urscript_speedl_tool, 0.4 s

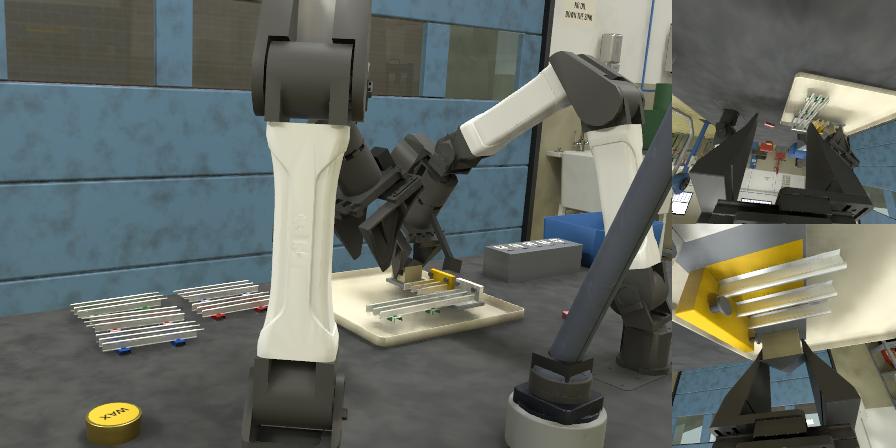R 145 322 1222, -31 81 49, -84 1 -54, 44. L 53 221 897, 49 82 30, -53 1 85, 64. Camera 366, 1 20 98, 100 -5 0

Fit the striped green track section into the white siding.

speedl(in_tool([0.019, -0.001, 0.025, 0.00, 0.00, 0.00]), a=5) # right
rq_move(139) # right
speedl(in_tool([0.000, 0.000, 0.000, 0.00, 0.00, 0.00]), a=5) # left
rq_move(36) # left
